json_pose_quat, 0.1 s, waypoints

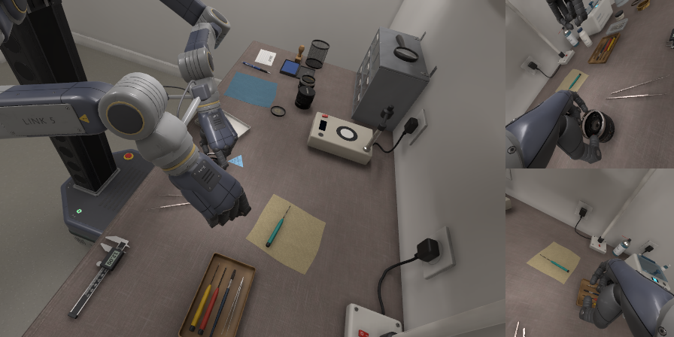R 609 -342 162, 2 15 -99, 99 -17 0, 13, tips 17 28 106, 18 67 108, 7 44 74, -10 41 66, -22 39 59. L 519 -156 55, 0 0 -100, -81 58 -1, 32, tips 15 -15 110, 15 -79 112, 6 -44 65, -10 -42 58, -21 -41 53. Camera 685 -605 596, -8 65 -75, 94 30 16
{"right": {"position": [0.609, -0.342, 0.162], "rotation": [0.051, -0.763, -0.641, -0.059], "gripper": 0.013, "thumb": [0.017, 0.028, 0.106], "index": [0.018, 0.067, 0.108], "middle": [0.007, 0.044, 0.074], "ring": [-0.010, 0.041, 0.066], "little": [-0.022, 0.039, 0.059]}, "left": {"position": [0.519, -0.156, 0.055], "rotation": [0.000, -0.458, 0.889, -0.003], "gripper": 0.032, "thumb": [0.015, -0.015, 0.110], "index": [0.015, -0.079, 0.112], "middle": [0.006, -0.044, 0.065], "ring": [-0.010, -0.042, 0.058], "little": [-0.021, -0.041, 0.053]}}

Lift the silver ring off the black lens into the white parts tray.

{"right": {"rotation": [0.050, -0.762, -0.643, -0.061], "thumb": [0.017, 0.027, 0.106], "middle": [0.007, 0.044, 0.073], "ring": [-0.010, 0.041, 0.065], "little": [-0.021, 0.040, 0.059]}, "left": {"position": [0.520, -0.154, 0.068], "rotation": [0.004, -0.458, 0.889, -0.006], "gripper": 0.017, "thumb": [0.015, -0.018, 0.111], "index": [0.016, -0.077, 0.111], "ring": [-0.010, -0.043, 0.058], "little": [-0.022, -0.041, 0.053]}}
